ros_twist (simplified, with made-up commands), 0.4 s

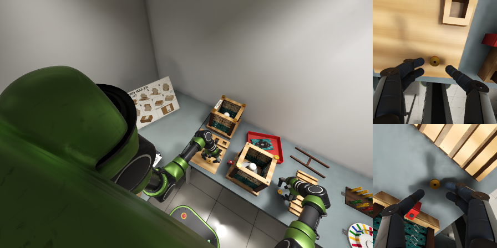R 597 -249 51, 0 0 -100, -65 -76 0, 41, tips 0 -29 146, 12 28 146, -12 29 146. L 476 181 56, -1 -1 -100, 18 -98 1, 41, tips 0 30 145, 12 -29 146, -12 -29 146. Base. Camera 89 47 993, 43 38 -82, 66 -76 0

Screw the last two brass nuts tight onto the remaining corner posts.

right_twist: {linear: {x: 0.007, y: 0.000, z: -0.062}, angular: {x: 0.00, y: 0.00, z: 0.00}}
right_gripper: {position: 0.031}
right_thumb: {thumb_x: 0.000, thumb_y: 0.015, thumb_z: -0.003}
right_index: {index_x: 0.000, index_y: -0.009, index_z: 0.000}
right_middle: {middle_x: 0.000, middle_y: -0.012, middle_z: -0.001}
left_twist: {linear: {x: -0.001, y: -0.004, z: -0.059}, angular: {x: 0.01, y: -0.01, z: 0.00}}
left_gripper: {position: 0.031}
left_thumb: {thumb_x: 0.000, thumb_y: -0.016, thumb_z: -0.002}
left_index: {index_x: 0.000, index_y: 0.010, index_z: 0.000}
left_middle: {middle_x: 0.000, middle_y: 0.012, middle_z: -0.001}
cmd_vel: {linear: {x: 0.000, y: 0.000}, angular: {z: 0.000}}
